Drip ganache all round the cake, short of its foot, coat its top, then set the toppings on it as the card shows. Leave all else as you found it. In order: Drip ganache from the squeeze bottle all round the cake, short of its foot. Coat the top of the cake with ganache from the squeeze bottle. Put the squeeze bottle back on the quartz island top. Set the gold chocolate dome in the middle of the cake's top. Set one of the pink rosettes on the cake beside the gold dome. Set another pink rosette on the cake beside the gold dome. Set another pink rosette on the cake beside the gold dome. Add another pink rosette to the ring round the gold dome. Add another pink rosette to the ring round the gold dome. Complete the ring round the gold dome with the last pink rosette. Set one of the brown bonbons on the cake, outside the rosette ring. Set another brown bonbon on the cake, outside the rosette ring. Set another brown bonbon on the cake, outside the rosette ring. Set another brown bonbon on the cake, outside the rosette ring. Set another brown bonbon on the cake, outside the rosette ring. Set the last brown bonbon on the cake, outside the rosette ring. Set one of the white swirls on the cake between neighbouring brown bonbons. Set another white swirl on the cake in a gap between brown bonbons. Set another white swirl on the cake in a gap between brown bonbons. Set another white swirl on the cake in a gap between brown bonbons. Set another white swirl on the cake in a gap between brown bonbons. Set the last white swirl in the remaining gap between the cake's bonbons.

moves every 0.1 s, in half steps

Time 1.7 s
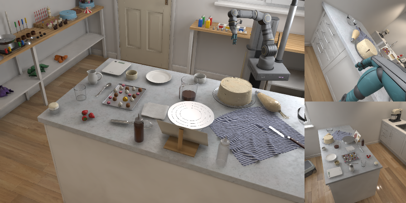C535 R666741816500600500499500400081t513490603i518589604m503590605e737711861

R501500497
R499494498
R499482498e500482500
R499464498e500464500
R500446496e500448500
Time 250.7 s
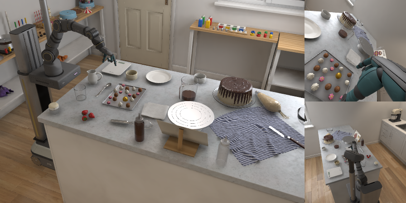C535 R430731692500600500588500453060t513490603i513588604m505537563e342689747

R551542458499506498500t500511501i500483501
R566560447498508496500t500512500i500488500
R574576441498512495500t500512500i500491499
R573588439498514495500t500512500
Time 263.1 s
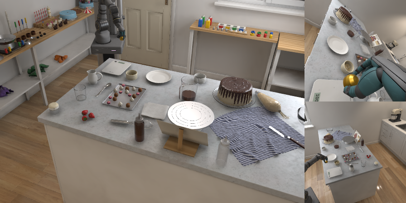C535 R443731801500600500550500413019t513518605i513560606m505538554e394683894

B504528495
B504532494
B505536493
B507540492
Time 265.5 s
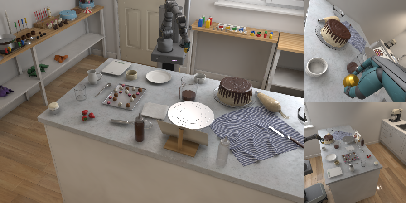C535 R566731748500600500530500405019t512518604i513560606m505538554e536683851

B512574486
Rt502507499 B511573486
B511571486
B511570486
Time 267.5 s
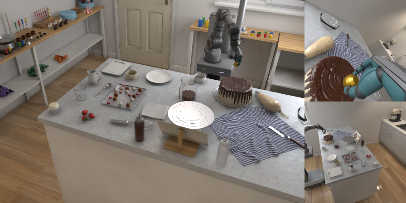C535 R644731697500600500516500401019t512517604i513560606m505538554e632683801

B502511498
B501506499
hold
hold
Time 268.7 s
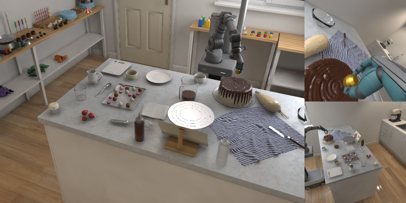C535 R645741685501600495512494401019t512517604i513560606m505538554e636686792

R495606465491506500500
R496602482
R497586493
R497564499
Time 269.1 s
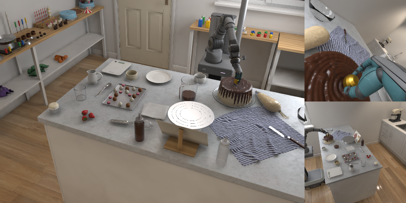C535 R645757681501600492510492401019t512517604i513560606m505538554e638688786

R497538499
R498520501t501508499
hold
hold
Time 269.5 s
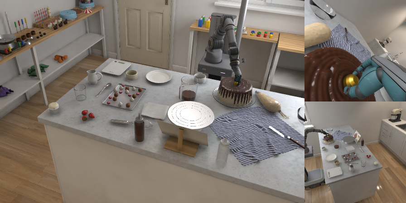C535 R645761681501600492510491401019t513517605i513560606m505538554e638689785

hold
hold
Rt501504499i501496499
Rt500501500i500499500
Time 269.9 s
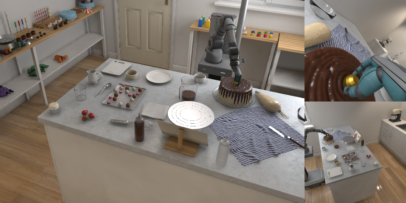C535 R645761681501600491510491401019t513517605i513560606m505538554e638689785

Rt500499500i500501500
Rt500498500i500502500
Rt500498500i500502500
Rt500497500i500503500
Rt500497500i500504500m500499503
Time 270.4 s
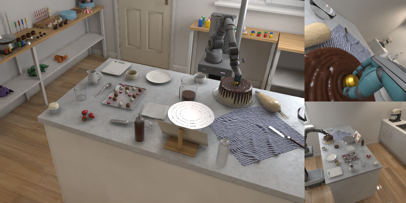C535 R645760681501600491510491401023t513515605i513563606m505538554e638689785

Rm500500505
Rt500499500m500500505
Rm500500505
Rm500499504
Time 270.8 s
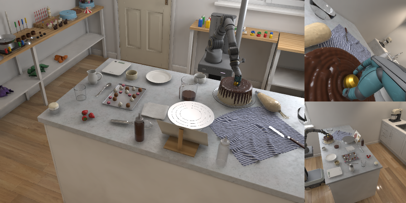C535 R645760681501600491510491401026t513513605i513566606m505537559e638689785

hold
hold
R498486501
R498470501
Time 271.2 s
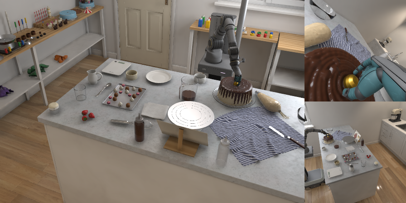C535 R645760681501600491510491401026t513513605i513566606m505536562e637689785

R492446501
R481428506
R452422515500506500500
R419424525502512499500
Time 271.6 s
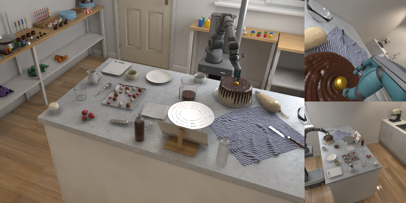C535 R641749682501600491509491401026t513513605i513566606m505536562e636687788

R394434532502520499500i500499500
R378446537504524500500
R373456539504528500500
R369464541504532500500
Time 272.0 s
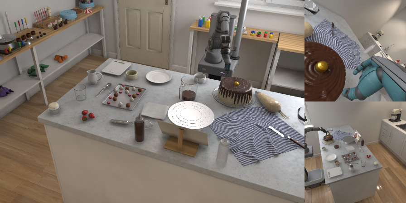C535 R623741688500600493496493400025t513513605i513565606m505536562e633685794

R367468542504534500500
R367472542504536500500
R365474541506538499500
R367476540505538498500
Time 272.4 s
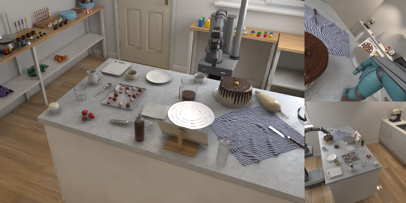C535 R603737694499600496477496403025t513513605i513565606m505536562e630683797

R365478541505538498500
R365480541504536498500
R366482542504534500500
R367484542504532500500
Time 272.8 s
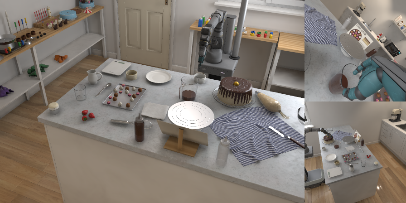C535 R582733701500600498459498409025t513513605i513565606m505536562e627684796

R373486539504528500500
R383486537502524499500
R404490530502518499500
R425492524e487510480
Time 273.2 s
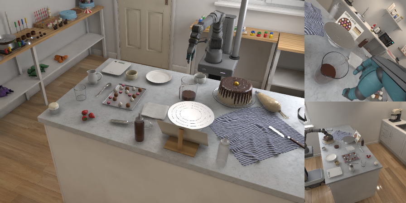C535 R564732706500600500447500415025t513513605i513565606m505536562e623685793

R454496514500506500500
hold
R490498502500502500500
hold
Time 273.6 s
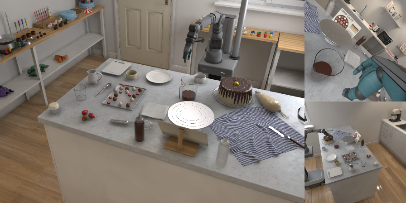C535 R560731708500600500446500416025t513513605i513565606m505536562e622686791

hold
hold
hold
B501495500
B502487500
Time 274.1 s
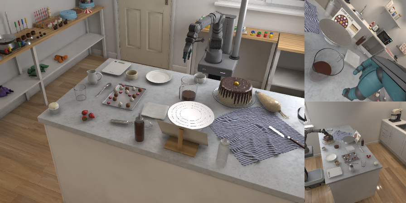C535 R559731708500600500446500416025t513513605i513565606m505536562e622686791

B503477500
B505467500
B506458500
B507451499
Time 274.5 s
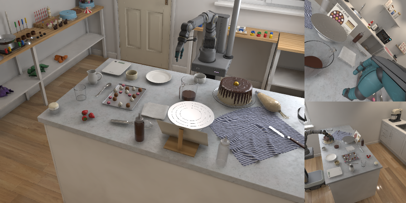C535 R544731712500600500446500416025t513513605i513565606m505536562e609686794

B508445499
B509439500
B510434500
B510432500
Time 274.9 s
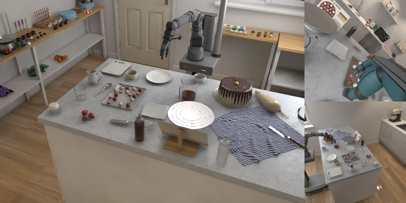C535 R518731718500600500446500416025t513513605i513565606m505536562e584686801

B510431499
B510430499
B510431500
B509434500
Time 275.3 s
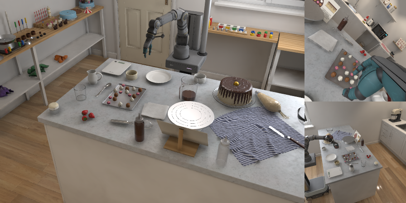C535 R489731726500600500445500416025t513513605i513565606m505536562e555686808

B509439500
B508445499
B507451499
B506458500
